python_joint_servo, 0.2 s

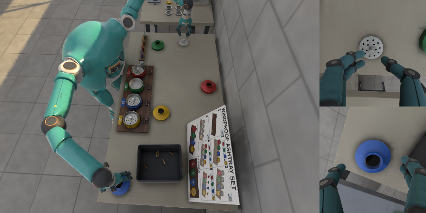R joints 105 82 -89 57 106 -83 -63, 573 -532 71, 1 0 -100, 51 86 1, 120, tips 0 -69 145, 12 68 147, -12 68 147. L joints 72 127 -69 105 -65 69 -152, 341 565 85, 0 0 -100, -87 -50 0, 34, tips 0 26 146, 12 -25 147, -12 -25 147. Torso joints 400. Base. Camera 797 -471 992, -26 39 -88, 84 54 -1
right.servo_j([1.839, 1.430, -1.546, 0.989, 1.856, -1.454, -1.092])
right.gripper.move(0.120)
right.move_thumb(0.000, -0.069, 0.145)
right.move_index(0.012, 0.068, 0.147)
right.move_middle(-0.012, 0.068, 0.147)
left.servo_j([1.261, 2.210, -1.210, 1.840, -1.141, 1.197, -2.660])
left.gripper.move(0.034)
left.move_thumb(0.000, 0.026, 0.146)
left.move_index(0.012, -0.025, 0.147)
left.move_middle(-0.012, -0.025, 0.147)
torso.move(0.400)
base.move(0.000, 0.000, 0.000)

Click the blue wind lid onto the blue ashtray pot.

right.move_thumb(0.000, -0.069, 0.146)
left.servo_j([1.226, 2.164, -1.246, 1.843, -1.173, 1.119, -2.641])
left.gripper.move(0.022)
left.move_thumb(0.000, 0.020, 0.146)
left.move_index(0.012, -0.019, 0.147)
left.move_middle(-0.012, -0.019, 0.147)
